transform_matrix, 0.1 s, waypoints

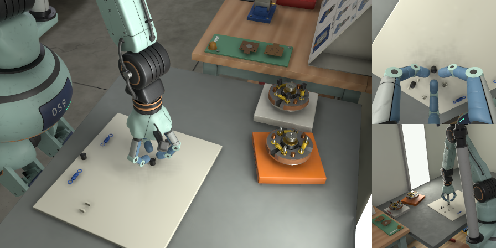R 381 -120 33, 0 0 -100, -98 -19 0, 20, tips 0 -18 133, 15 9 133, -15 9 132. Base. Camera 666 -708 717, -24 70 -67, 95 32 0
matrix: 0.188 -0.982 -0.003 0.381 -0.982 -0.188 -0.001 -0.120 0.000 0.003 -1.000 0.033; gripper: 0.020; thumb: 0.000 -0.018 0.133; index: 0.015 0.009 0.133; middle: -0.015 0.009 0.132
base: 0.000 0.000 0.000

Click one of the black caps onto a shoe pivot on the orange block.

matrix: 0.191 -0.982 -0.003 0.381 -0.982 -0.191 -0.001 -0.120 0.000 0.003 -1.000 0.023; thumb: 0.000 -0.018 0.132; index: 0.016 0.009 0.132; middle: -0.016 0.009 0.132
base: -0.001 0.000 0.000
